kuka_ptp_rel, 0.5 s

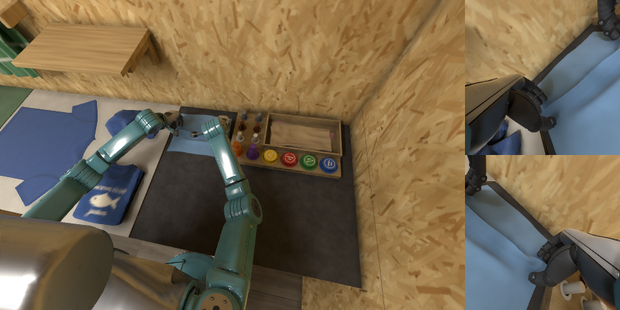R joints 63 4 -35 70 11 -78 32, 687 -98 20, 2 0 -100, 100 -1 2, 38, tips 15 18 125, 21 70 126, 4 72 126. L joints 70 14 -52 71 24 -74 43, 686 109 19, 3 0 -100, -100 0 -3, 38, tips 15 -19 124, 21 -73 125, 4 -73 125. Torso joints 215. Base. Camera 196 -282 781, 46 14 -88, 19 -98 -6

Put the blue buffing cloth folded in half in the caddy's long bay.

R: PTP_REL {A1 -0.14, A2 0.04, A3 -0.02, A4 -0.02, A5 -0.04, A6 0.16, A7 0.02}
R: GRIP(17.5)
R: SET_thumb({thumb_x 0.2, thumb_y 7.3, thumb_z 0.1})
R: SET_index({index_x 0.0, index_y -10.3, index_z 0.1})
R: SET_middle({middle_x 0.0, middle_y -8.8, middle_z 0.1})
L: PTP_REL {A1 0.18, A2 -0.22, A3 -0.10, A4 -0.49, A5 0.19, A6 -0.28, A7 -0.30}
L: GRIP(24.0)
L: SET_thumb({thumb_x 0.1, thumb_y -6.3, thumb_z 0.1})
L: SET_index({index_x -0.1, index_y 6.1, index_z 0.0})
L: SET_middle({middle_x 0.0, middle_y 7.7, middle_z 0.0})
